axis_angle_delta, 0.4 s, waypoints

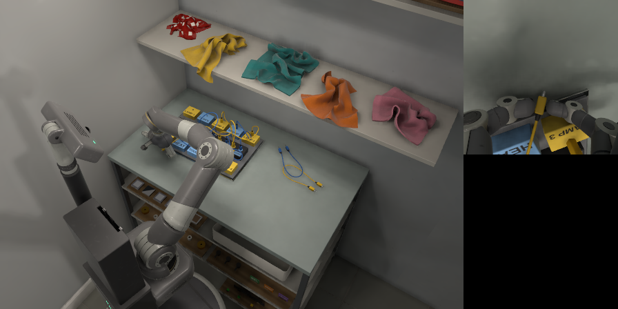R 419 442 10, 19 22 -96, 4 97 23, 15, tips 0 -20 158, 30 124 157, 0 18 160, -30 124 157. Base. Camera -233 -691 1381, 46 48 -74, 73 -69 0

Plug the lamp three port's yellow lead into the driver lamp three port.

position: 0.0 0.0 0.0; gripper: 0.0; thumb: 0.0 0.5 -0.3; index: 0.0 -0.2 0.2; middle: 0.0 -0.9 -0.4; ring: 0.0 -0.1 0.2
base: 0.0 0.0 0.0
